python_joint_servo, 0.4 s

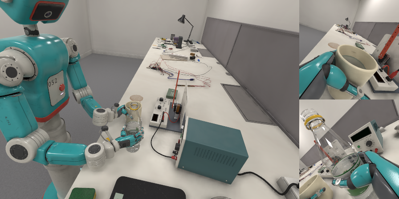R joints 17 14 -8 83 105 -43 -2, 402 -52 99, 8 100 -2, 100 -8 5, 52, tips 14 0 82, 13 63 82, 2 62 83, -8 63 81, -19 69 67. L joints 16 1 -44 88 -71 -95 168, 370 104 60, 95 20 -26, 20 -98 0, 63, tips 10 22 73, 14 -85 72, 2 -80 77, -8 -80 74, -19 -77 61. Torso joints 298. Camera 483 -479 493, -6 85 -52, 99 12 8
right.servo_j([0.289, 0.244, -0.132, 1.451, 1.828, -0.744, -0.030])
right.gripper.move(0.052)
right.move_thumb(0.014, 0.000, 0.082)
right.move_index(0.013, 0.063, 0.082)
right.move_middle(0.002, 0.062, 0.083)
right.move_ring(-0.008, 0.063, 0.081)
right.move_little(-0.019, 0.069, 0.067)
left.servo_j([0.276, 0.018, -0.771, 1.533, -1.240, -1.652, 2.933])
left.gripper.move(0.063)
left.move_thumb(0.010, 0.022, 0.073)
left.move_index(0.014, -0.085, 0.072)
left.move_middle(0.002, -0.080, 0.077)
left.move_ring(-0.008, -0.080, 0.074)
left.move_little(-0.019, -0.077, 0.061)
torso.move(0.298)

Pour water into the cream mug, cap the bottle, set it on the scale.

right.servo_j([0.289, 0.244, -0.133, 1.450, 1.827, -0.744, -0.029])
right.gripper.move(0.037)
right.move_thumb(0.013, 0.045, 0.069)
right.move_index(0.013, 0.036, 0.079)
right.move_middle(0.003, 0.044, 0.080)
right.move_ring(-0.007, 0.057, 0.081)
left.servo_j([0.278, 0.018, -0.771, 1.531, -1.240, -1.651, 2.932])
left.move_thumb(0.010, 0.023, 0.071)
left.move_middle(0.002, -0.079, 0.078)
left.move_ring(-0.008, -0.076, 0.076)
left.move_little(-0.018, -0.073, 0.064)
